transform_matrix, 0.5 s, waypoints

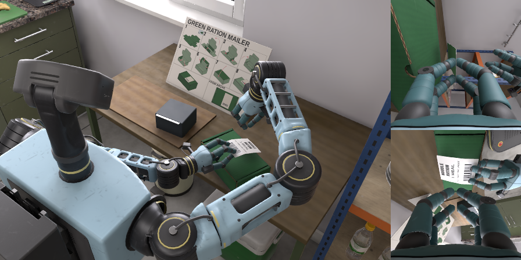R 577 -113 1083, 13 28 -95, -91 41 0, 3, tips 19 -10 131, 19 9 131, -19 10 131, -19 -10 131. L 528 -95 984, 91 -41 -4, 4 -1 100, 0, tips 19 6 131, 19 -6 130, -19 -6 130, -19 6 130. Base. Camera -207 -466 1815, 61 42 -68, 57 -82 1
right matrix: -0.388 -0.913 0.126 0.577 -0.868 0.408 0.282 -0.113 -0.309 0.000 -0.951 1.083; gripper: 0.003; thumb: 0.019 -0.010 0.131; index: 0.019 0.009 0.131; middle: -0.019 0.010 0.131; ring: -0.019 -0.010 0.131
left matrix: 0.412 0.039 0.910 0.528 0.911 -0.012 -0.412 -0.095 -0.005 0.999 -0.041 0.984; gripper: 0.000; thumb: 0.019 0.006 0.131; index: 0.019 -0.006 0.130; middle: -0.019 -0.006 0.130; ring: -0.019 0.006 0.130
base: 0.000 0.000 0.000

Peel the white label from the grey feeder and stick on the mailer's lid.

right matrix: -0.415 -0.909 0.034 0.590 -0.906 0.416 0.081 -0.133 -0.088 0.003 -0.996 1.014; gripper: 0.007; thumb: 0.019 -0.012 0.131; index: 0.019 0.011 0.131; middle: -0.019 0.012 0.131; ring: -0.019 -0.012 0.131
left matrix: 0.412 0.221 0.884 0.528 0.911 -0.101 -0.399 -0.092 0.001 0.970 -0.243 0.964; thumb: 0.019 -0.005 0.126; index: 0.019 0.008 0.123; middle: -0.019 0.007 0.123; ring: -0.019 -0.009 0.123
